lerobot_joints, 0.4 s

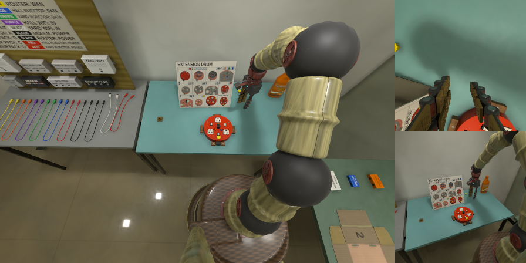R joints 13 15 31 90 0 44 60, 583 -125 106, -1 0 -100, -96 -28 0, 35. Torso joints 72. Base. Camera 40 185 856, 45 -4 -89, -8 -100 0
{"j1.pos": 12.9, "j2.pos": 15.0, "j3.pos": 31.2, "j4.pos": 90.0, "j5.pos": 0.2, "j6.pos": 43.8, "j7.pos": 60.4, "grip.pos": 27, "t1.pos": 72.4, "forward.pos": 0.0, "left.pos": 0.0, "turn_left.pos": 0.0}

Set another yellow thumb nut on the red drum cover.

{"j1.pos": 12.8, "j2.pos": 27.8, "j3.pos": 26.2, "j4.pos": 75.4, "j5.pos": -0.2, "j6.pos": 50.2, "j7.pos": 21.0, "grip.pos": 27, "t1.pos": 72.4, "forward.pos": 0.0, "left.pos": 0.0, "turn_left.pos": 0.0}
